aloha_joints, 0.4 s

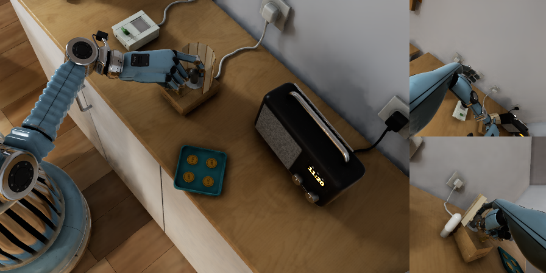R joints 13 13 -27 90 125 72 -98, 557 -237 56, 33 -27 -90, 70 -58 43, 0, tips 20 102 115, 26 131 130, 5 60 70, -9 58 63, -21 58 57. L joints 20 18 14 131 51 -83 83, 506 116 351, 10 -98 -17, -92 -16 36, 108, tips 16 -23 126, 25 -155 127, 7 -155 127, -11 -156 122, -28 -156 103. Torso joints 446. Camera 182 -656 868, 34 29 -89, 75 -65 7
[0.345, 0.316, 0.251, 2.279, 0.885, -1.456, 1.453, 1.00, 0.016, -0.023, 0.126, 0.025, -0.155, 0.127, 0.007, -0.155, 0.127, -0.011, -0.156, 0.122, -0.028, -0.156, 0.103, 0.230, 0.235, -0.479, 1.576, 2.181, 1.251, -1.711, 0.00, 0.020, 0.102, 0.115, 0.026, 0.131, 0.130, 0.005, 0.060, 0.070, -0.009, 0.058, 0.063, -0.021, 0.058, 0.057, 0.446]

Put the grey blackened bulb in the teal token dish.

[0.345, 0.317, 0.252, 2.279, 0.886, -1.457, 1.454, 1.00, 0.016, -0.023, 0.126, 0.025, -0.155, 0.127, 0.007, -0.155, 0.127, -0.011, -0.156, 0.122, -0.028, -0.156, 0.103, 0.228, 0.234, -0.479, 1.589, 2.187, 1.258, -1.724, 0.00, 0.020, 0.106, 0.113, 0.025, 0.117, 0.131, 0.006, 0.062, 0.069, -0.009, 0.058, 0.063, -0.020, 0.058, 0.057, 0.446]
